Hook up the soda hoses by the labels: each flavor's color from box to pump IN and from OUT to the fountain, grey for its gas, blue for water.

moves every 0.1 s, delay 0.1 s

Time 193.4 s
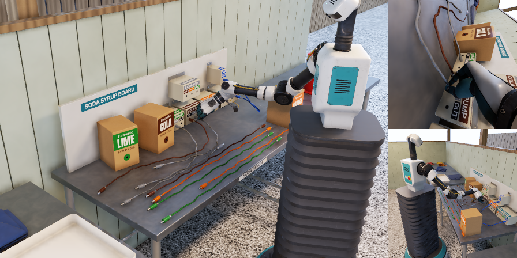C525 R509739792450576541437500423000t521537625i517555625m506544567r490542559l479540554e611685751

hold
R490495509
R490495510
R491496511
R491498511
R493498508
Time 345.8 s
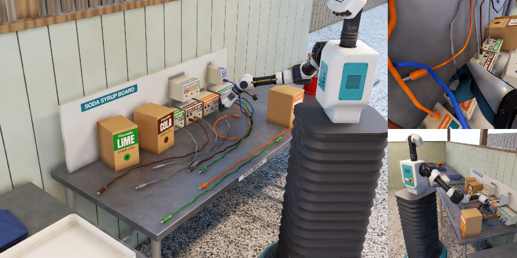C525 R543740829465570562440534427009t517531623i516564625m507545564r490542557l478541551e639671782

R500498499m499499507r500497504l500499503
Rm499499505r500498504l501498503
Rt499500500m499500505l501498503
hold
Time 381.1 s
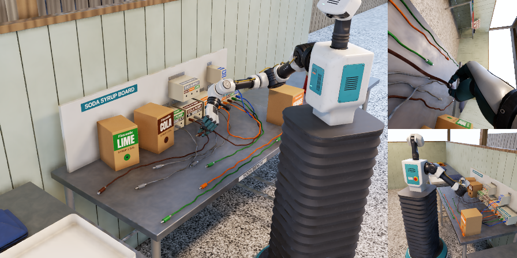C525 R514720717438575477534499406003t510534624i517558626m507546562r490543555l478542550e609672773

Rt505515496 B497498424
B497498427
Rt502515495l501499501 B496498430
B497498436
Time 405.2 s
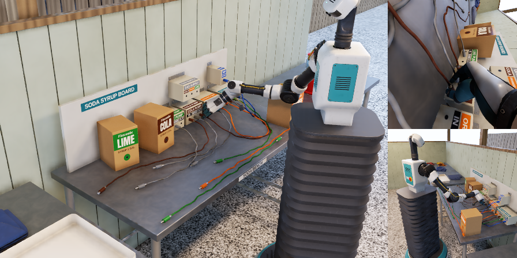C525 R518740800449575542437500422009t515530624i515564626m507544567r490541559l478540554e623687759

Rm500501504r500499505l500499504
Rm500500502r500500502
Rt500504501i501494500m500500503r500500502l501500502
Rl501500501
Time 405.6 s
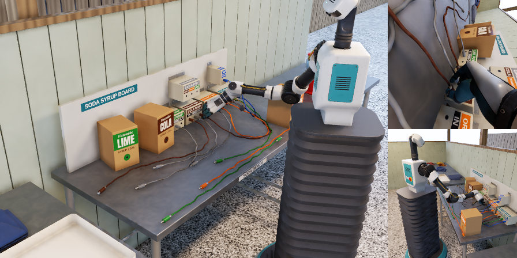C525 R518740800449575542436500423009t515530624i515564626m506544572r490540565l478539559e624687759

R502498499t500504500i501494500
Rt500506500i500494500
Rt500506500i500494500
Ri501494500
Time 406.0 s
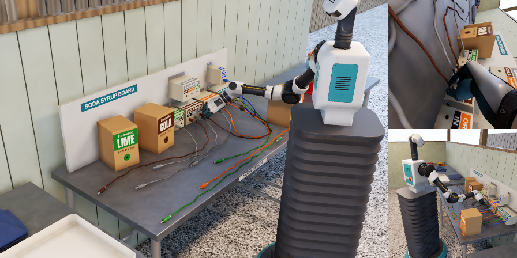C525 R519740800449575542436500423000t515535625i516557626m506544574r490540566l479539559e624687759

Rt500504499i501494499
Rt501511496i502488496m500500498r500500499l500500499
Rt501517494i503482493m500500497r500500497l500500497
Rt501519494i503481493m500500497l501500497
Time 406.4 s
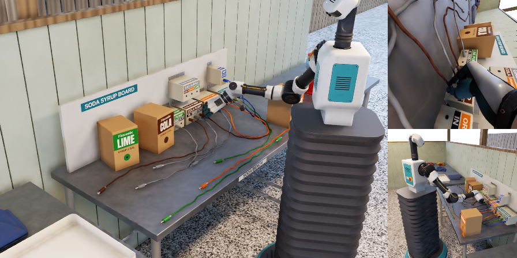C525 R519740800449575542436500423000t515536625i516555626m506544574r490540565l479539559e624687759

Rt501518494m500500497r500500497
Rm500500497r500500497l501501497
Rm500500497
Rm500500497r500500497
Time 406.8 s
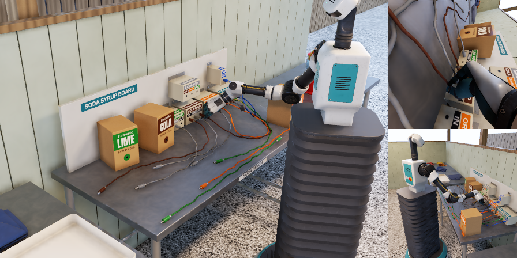C525 R519740800449575542436500423000t515537625i517554626m506544570r490540561l479540555e624687759

Rm500500497r500501497l500500498
hold
R500497499m500500497r500501497l500500498
R500496499
R499496500
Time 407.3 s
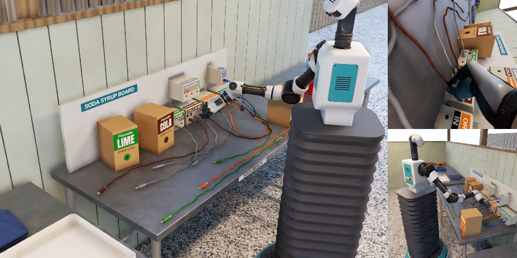C525 R519740800449575542436500423000t515537625i517554626m506544565r490541557l479540552e624687759

R497496502m500501498r500501499l500501499
R496496503
R495496503
R495496503
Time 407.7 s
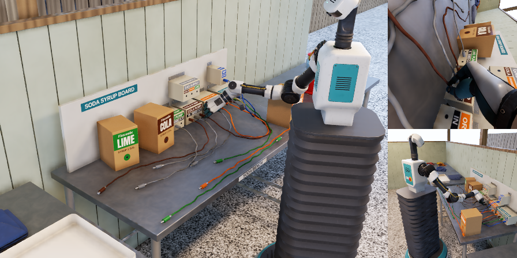C525 R519740800450576542436500423000t516537625i517554626m506545563r490542556l478541551e623686760

hold
hold
R494495502
R492494503
R491494504
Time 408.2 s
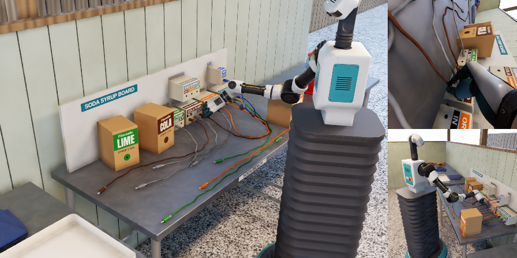C525 R518739800450576541436500423000t517537625i517554626m506545563r490542556l478541551e622686760

R491495506
R490496507
R490495507
R490496507
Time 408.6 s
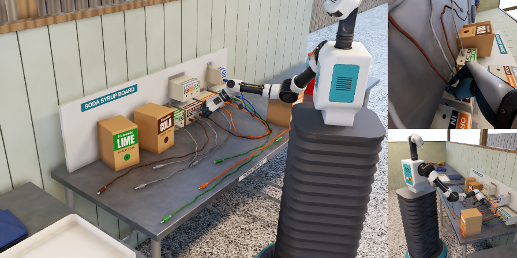C525 R516738801450576541436500423000t520537625i517554626m506545563r490542556l478541551e619685760

R491497507t496511496i501488496m500500501
Ri501489496m500500502r500500502l500500502
Rt495511497m500499503r500500503
hold
